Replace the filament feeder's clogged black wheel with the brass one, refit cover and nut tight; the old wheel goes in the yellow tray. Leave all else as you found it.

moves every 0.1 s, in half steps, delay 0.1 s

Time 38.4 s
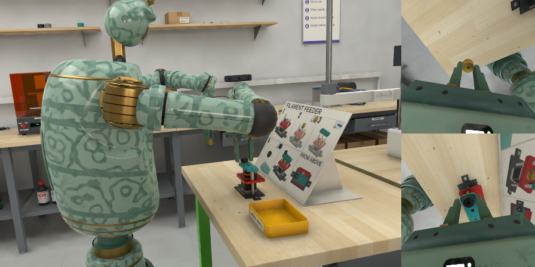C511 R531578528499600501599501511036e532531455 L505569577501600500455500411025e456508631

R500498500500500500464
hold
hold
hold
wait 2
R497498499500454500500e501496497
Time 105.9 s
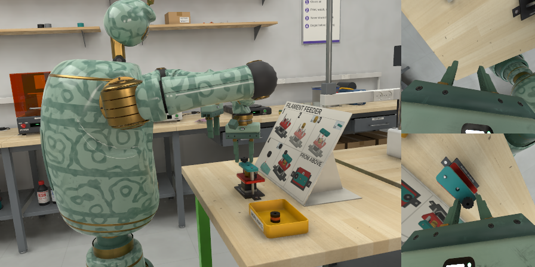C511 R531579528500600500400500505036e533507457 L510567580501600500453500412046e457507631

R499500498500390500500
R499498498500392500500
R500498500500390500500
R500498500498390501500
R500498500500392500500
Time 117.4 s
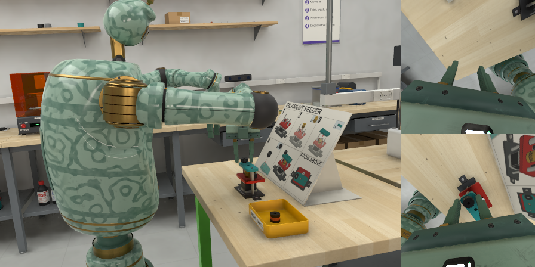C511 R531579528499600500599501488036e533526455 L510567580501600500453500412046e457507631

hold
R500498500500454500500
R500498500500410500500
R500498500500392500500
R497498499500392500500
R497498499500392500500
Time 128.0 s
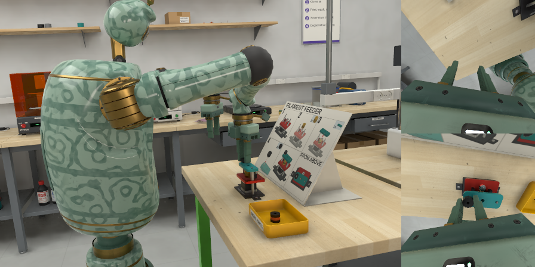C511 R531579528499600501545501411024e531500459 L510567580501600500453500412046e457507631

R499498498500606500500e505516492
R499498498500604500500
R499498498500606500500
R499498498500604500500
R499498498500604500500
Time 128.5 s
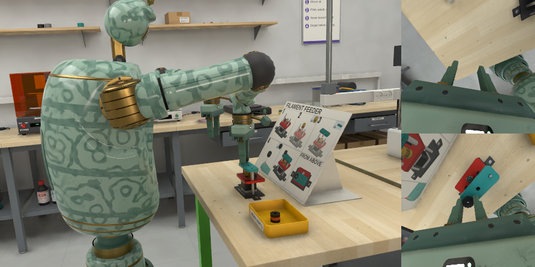C511 R531579528499600500450500413024e532503458 L511567581501600500453500412046e457507631

R499498498500604500500
R499498498500606500500
R499498498500608500500
R499498498500606500500
R499498498500604500500
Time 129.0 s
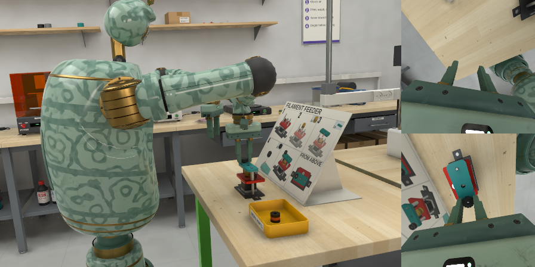C511 R531579528499600500400499494024e532506457 L511567581501600500453500412046e457507631

R497498499500604500500
R497498499500604500500
R497498499500604500500
R497498499500604500500
R497500499500604500500
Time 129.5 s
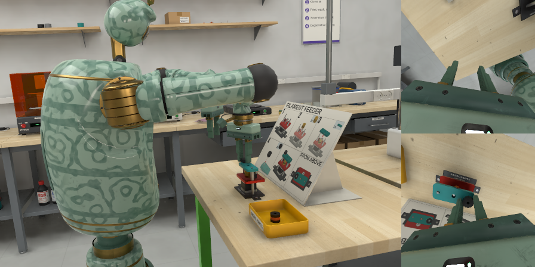C511 R531579528499600500441499580024e533510456 L511567580501600500453500412046e457507631

R497500499500606500500
R497500499502606499500
R497500499500606500500
R497500499500604500500
R497500499500604500500e501530497
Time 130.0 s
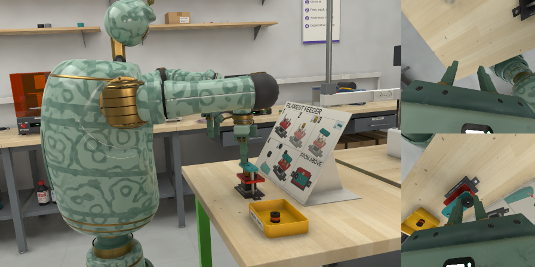C511 R531579528499600500543500590024e533517455 L511567580501600500453500412046e457507631

R497500499500602500500
R497500499500576500500
R497500499500550500500
R497500499500538500500
R497500499500534500500
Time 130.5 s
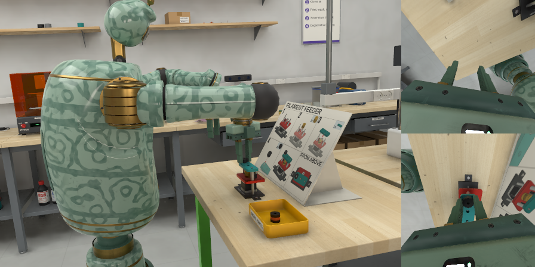C511 R531579528500600500589500545024e533521455 L511567580501600500453500412046e457507631

R497500499500522500500
hold
hold
hold
hold
R498500497500504500521
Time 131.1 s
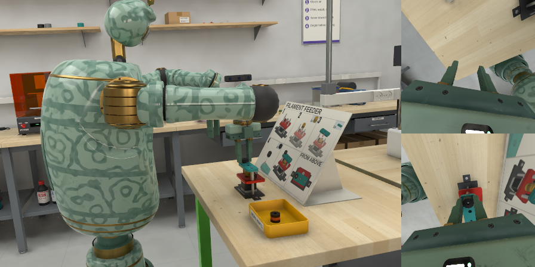C511 R531579528500600500595500532024e533522455 L511567580501600500453500412046e457507631

hold
hold
R500498500
R500492500
R498482501
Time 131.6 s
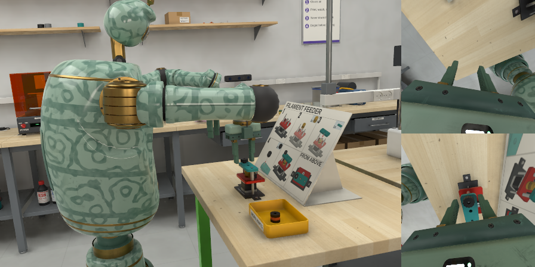C511 R531579528500600500595500530045e533522455 L511567580501600500453500412046e457507631

R499464498
R502442492
R505432475
R509432451
R509444444
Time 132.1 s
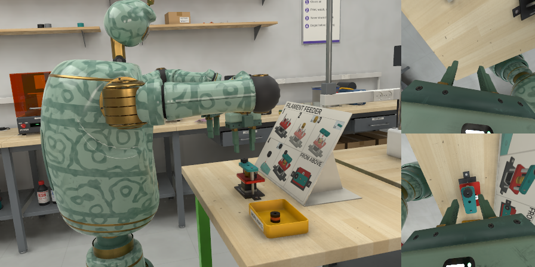C511 R532568526500600500595500530045e534515453 L510567581501600500453500412046e457507631

R508460454
R506476472
hold
hold
R499500498
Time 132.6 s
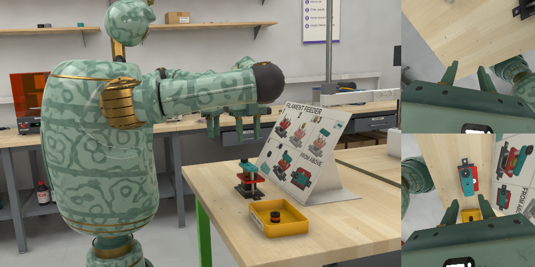C511 R534558516500600500595500530045e534509443 L510567580501600500453500412046e457507631

hold
hold
hold
hold
hold
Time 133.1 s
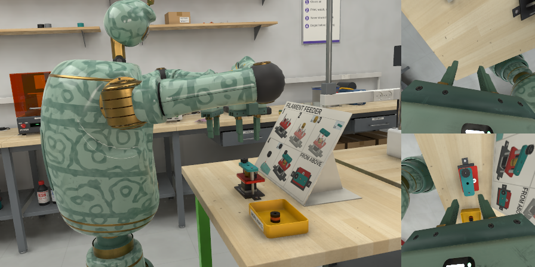C511 R534559516500600500595500530045e534509443 L510567580501600500453500412046e457507631

hold
hold
hold
hold
hold
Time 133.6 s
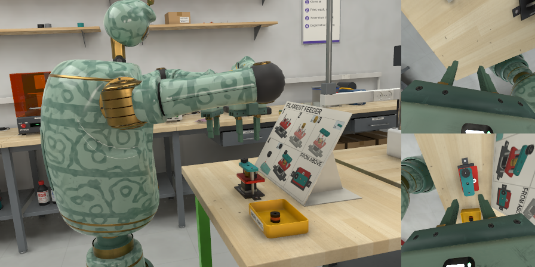C511 R534559516500600500595500530045e534509443 L510567580501600500453500412046e457507631

done
